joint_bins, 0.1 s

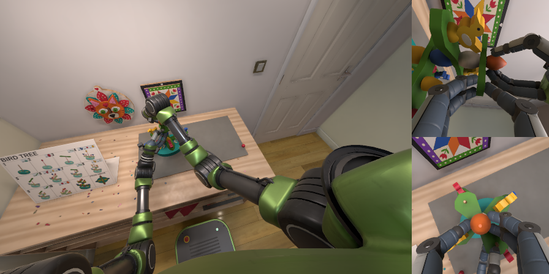R joints -29 39 84 11 -80 132, 693 89 270, 38 -14 -91, -33 -94 1, 23, tips 0 -21 145, 12 19 146, -12 19 146. L joints -1 -1 91 146 -51 47, 637 89 241, 82 -57 0, 0 0 100, 5, tips 0 12 144, 12 -10 146, -12 -11 146. Torso joints 695. Base. Camera 106 -18 842, 58 -16 -80, -26 -97 0

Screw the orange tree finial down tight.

125 132 120 112 127 148 17 128 125 129 128 130 128 128 130 128 128 128 128 128 128 128 0 128 128 128 128 128 128 128 128 128 128 128 128 128
